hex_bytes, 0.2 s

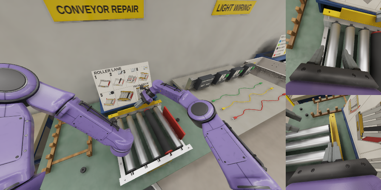R -45 541 454, -71 64 -28, -37 0 93, 5. L -124 549 252, -22 81 54, 93 0 37, 59. Base. Camera 684, 0 69 72, 100 0 0

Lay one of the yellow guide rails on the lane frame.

7CF7E681C800800800FFE8008008008008008005F4800800800
